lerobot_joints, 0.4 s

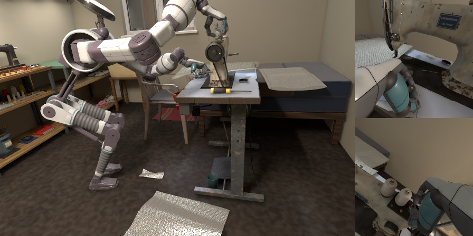R joints 129 45 -59 95 58 -101 53, 865 -277 1033, 0 -1 -100, 96 -28 0, 4, tips 25 40 134, 27 73 136, 8 56 79. L joints 86 28 -49 111 27 -71 90, 820 -59 760, 18 -64 -75, -96 -27 0, 8, tips 25 -37 133, 27 -76 135, 9 -56 78. Torso joints 214. Base. Camera 522 -1602 1132, 6 92 -39, 99 -10 -8
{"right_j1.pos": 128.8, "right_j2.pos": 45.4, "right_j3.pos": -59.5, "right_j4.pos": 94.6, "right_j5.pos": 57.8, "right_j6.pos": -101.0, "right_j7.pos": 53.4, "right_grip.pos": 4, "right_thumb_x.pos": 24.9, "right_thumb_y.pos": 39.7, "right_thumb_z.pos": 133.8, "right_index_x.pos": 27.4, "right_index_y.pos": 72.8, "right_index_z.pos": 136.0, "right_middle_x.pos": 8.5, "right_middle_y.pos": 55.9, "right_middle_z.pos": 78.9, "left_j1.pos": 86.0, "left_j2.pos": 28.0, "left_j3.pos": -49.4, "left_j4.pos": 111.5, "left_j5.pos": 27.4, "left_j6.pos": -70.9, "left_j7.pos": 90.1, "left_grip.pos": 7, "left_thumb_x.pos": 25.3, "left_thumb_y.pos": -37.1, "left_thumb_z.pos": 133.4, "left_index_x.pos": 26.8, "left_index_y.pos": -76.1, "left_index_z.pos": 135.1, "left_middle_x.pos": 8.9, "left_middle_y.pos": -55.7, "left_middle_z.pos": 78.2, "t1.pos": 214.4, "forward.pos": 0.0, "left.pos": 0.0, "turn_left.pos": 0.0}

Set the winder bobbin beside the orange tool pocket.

{"right_j1.pos": 128.6, "right_j2.pos": 45.5, "right_j3.pos": -59.5, "right_j4.pos": 94.6, "right_j5.pos": 57.8, "right_j6.pos": -100.9, "right_j7.pos": 53.4, "right_grip.pos": 0, "right_thumb_x.pos": 25.9, "right_thumb_y.pos": 48.6, "right_thumb_z.pos": 129.9, "right_index_x.pos": 27.9, "right_index_y.pos": 64.7, "right_index_z.pos": 131.3, "right_middle_x.pos": 8.5, "right_middle_y.pos": 56.0, "right_middle_z.pos": 79.0, "left_j1.pos": 86.0, "left_j2.pos": 28.0, "left_j3.pos": -49.4, "left_j4.pos": 111.5, "left_j5.pos": 27.4, "left_j6.pos": -70.9, "left_j7.pos": 90.1, "left_grip.pos": 0, "left_thumb_x.pos": 25.8, "left_thumb_y.pos": -41.5, "left_thumb_z.pos": 132.0, "left_index_x.pos": 27.6, "left_index_y.pos": -71.2, "left_index_z.pos": 133.1, "left_middle_x.pos": 8.9, "left_middle_y.pos": -55.8, "left_middle_z.pos": 78.5, "t1.pos": 214.4, "forward.pos": -0.1, "left.pos": 0.1, "turn_left.pos": 0.0}
